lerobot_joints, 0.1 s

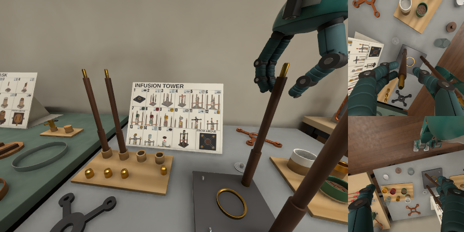R joints 20 124 20 127 -45 92 137, 250 -303 1164, 0 -1 -100, 0 100 -1, 126, tips 0 -75 146, 12 74 147, -12 74 147. L joints 111 14 -75 61 -80 92 -81, 470 -115 1039, 1 0 -100, -87 -49 -1, 30, tips 0 23 145, 12 -23 147, -12 -25 147. Torso joints 482. Base. Head 15 23. Camera 198 25 1073, 89 24 -39, 27 -96 0
{"right_j1.pos": 20.4, "right_j2.pos": 124.0, "right_j3.pos": 19.7, "right_j4.pos": 127.3, "right_j5.pos": -44.6, "right_j6.pos": 92.0, "right_j7.pos": 136.8, "right_grip.pos": 100, "right_thumb_x.pos": 0.0, "right_thumb_y.pos": -74.9, "right_thumb_z.pos": 145.6, "right_index_x.pos": 11.5, "right_index_y.pos": 73.7, "right_index_z.pos": 146.7, "right_middle_x.pos": -11.5, "right_middle_y.pos": 73.7, "right_middle_z.pos": 146.7, "left_j1.pos": 110.6, "left_j2.pos": 13.9, "left_j3.pos": -75.5, "left_j4.pos": 60.5, "left_j5.pos": -79.6, "left_j6.pos": 91.9, "left_j7.pos": -80.7, "left_grip.pos": 23, "left_thumb_x.pos": 0.0, "left_thumb_y.pos": 22.7, "left_thumb_z.pos": 145.1, "left_index_x.pos": 11.5, "left_index_y.pos": -23.2, "left_index_z.pos": 146.8, "left_middle_x.pos": -11.5, "left_middle_y.pos": -24.6, "left_middle_z.pos": 146.5, "t1.pos": 482.0, "forward.pos": 0.0, "left.pos": 0.0, "turn_left.pos": 0.0, "pan.pos": 15.4, "tilt.pos": 23.0}

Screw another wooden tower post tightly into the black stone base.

{"right_j1.pos": 20.4, "right_j2.pos": 123.9, "right_j3.pos": 19.7, "right_j4.pos": 127.3, "right_j5.pos": -44.6, "right_j6.pos": 91.9, "right_j7.pos": 136.7, "right_grip.pos": 100, "right_thumb_x.pos": 0.0, "right_thumb_y.pos": -74.9, "right_thumb_z.pos": 145.6, "right_index_x.pos": 11.5, "right_index_y.pos": 73.6, "right_index_z.pos": 146.8, "right_middle_x.pos": -11.5, "right_middle_y.pos": 73.6, "right_middle_z.pos": 146.8, "left_j1.pos": 114.2, "left_j2.pos": 14.3, "left_j3.pos": -73.7, "left_j4.pos": 57.8, "left_j5.pos": -77.5, "left_j6.pos": 95.8, "left_j7.pos": -81.4, "left_grip.pos": 22, "left_thumb_x.pos": 0.0, "left_thumb_y.pos": 22.8, "left_thumb_z.pos": 145.0, "left_index_x.pos": 11.5, "left_index_y.pos": -21.6, "left_index_z.pos": 146.6, "left_middle_x.pos": -11.5, "left_middle_y.pos": -22.6, "left_middle_z.pos": 146.6, "t1.pos": 482.1, "forward.pos": 0.0, "left.pos": 0.1, "turn_left.pos": 0.0, "pan.pos": 15.3, "tilt.pos": 23.0}
